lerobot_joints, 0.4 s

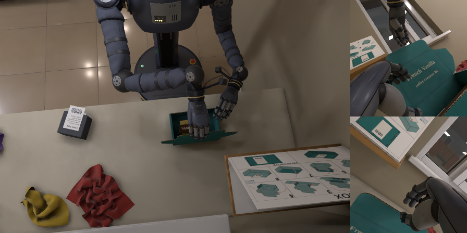R joints 71 -2 -60 89 7 -94 59, 627 93 302, 43 1 -90, 90 3 43, 17, tips 15 31 124, 21 62 125, 4 63 125, -13 64 122, -27 66 110. L joints -9 13 10 116 88 -38 -66, 517 192 132, 71 -46 -53, -45 29 -85, 68, tips 15 -5 125, 21 -88 125, 4 -88 126, -13 -89 122, -27 -91 109. Torso joints 708. Base. Camera 801 -30 1279, -24 2 -97, 10 100 0
{"right_j1.pos": 71.1, "right_j2.pos": -2.0, "right_j3.pos": -60.0, "right_j4.pos": 89.4, "right_j5.pos": 7.0, "right_j6.pos": -93.9, "right_j7.pos": 59.2, "right_grip.pos": 18, "right_thumb_x.pos": 15.2, "right_thumb_y.pos": 30.9, "right_thumb_z.pos": 124.3, "right_index_x.pos": 20.6, "right_index_y.pos": 62.5, "right_index_z.pos": 125.1, "right_middle_x.pos": 4.3, "right_middle_y.pos": 63.3, "right_middle_z.pos": 125.2, "right_ring_x.pos": -12.8, "right_ring_y.pos": 63.6, "right_ring_z.pos": 121.7, "right_little_x.pos": -27.4, "right_little_y.pos": 66.2, "right_little_z.pos": 109.6, "left_j1.pos": -8.9, "left_j2.pos": 12.5, "left_j3.pos": 10.1, "left_j4.pos": 115.8, "left_j5.pos": 88.4, "left_j6.pos": -38.0, "left_j7.pos": -66.1, "left_grip.pos": 70, "left_thumb_x.pos": 14.8, "left_thumb_y.pos": -5.4, "left_thumb_z.pos": 124.5, "left_index_x.pos": 20.8, "left_index_y.pos": -88.0, "left_index_z.pos": 125.4, "left_middle_x.pos": 4.4, "left_middle_y.pos": -88.1, "left_middle_z.pos": 125.5, "left_ring_x.pos": -12.7, "left_ring_y.pos": -89.2, "left_ring_z.pos": 121.6, "left_little_x.pos": -27.1, "left_little_y.pos": -90.8, "left_little_z.pos": 108.5, "t1.pos": 708.2, "forward.pos": 0.0, "left.pos": 0.0, "turn_left.pos": 0.0}

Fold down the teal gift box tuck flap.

{"right_j1.pos": 70.0, "right_j2.pos": -1.8, "right_j3.pos": -60.7, "right_j4.pos": 89.7, "right_j5.pos": 6.1, "right_j6.pos": -93.2, "right_j7.pos": 59.9, "right_grip.pos": 15, "right_thumb_x.pos": 15.2, "right_thumb_y.pos": 33.1, "right_thumb_z.pos": 124.6, "right_index_x.pos": 20.6, "right_index_y.pos": 59.8, "right_index_z.pos": 125.2, "right_middle_x.pos": 4.0, "right_middle_y.pos": 60.7, "right_middle_z.pos": 125.7, "right_ring_x.pos": -12.8, "right_ring_y.pos": 60.6, "right_ring_z.pos": 121.7, "right_little_x.pos": -27.4, "right_little_y.pos": 63.2, "right_little_z.pos": 109.6, "left_j1.pos": -8.9, "left_j2.pos": 12.2, "left_j3.pos": 10.1, "left_j4.pos": 114.8, "left_j5.pos": 89.5, "left_j6.pos": -38.1, "left_j7.pos": -67.8, "left_grip.pos": 71, "left_thumb_x.pos": 14.9, "left_thumb_y.pos": -5.0, "left_thumb_z.pos": 124.5, "left_index_x.pos": 21.0, "left_index_y.pos": -87.4, "left_index_z.pos": 125.4, "left_middle_x.pos": 4.4, "left_middle_y.pos": -88.3, "left_middle_z.pos": 124.8, "left_ring_x.pos": -12.7, "left_ring_y.pos": -89.0, "left_ring_z.pos": 121.6, "left_little_x.pos": -27.2, "left_little_y.pos": -90.4, "left_little_z.pos": 108.5, "t1.pos": 708.1, "forward.pos": 0.0, "left.pos": 0.0, "turn_left.pos": 0.0}
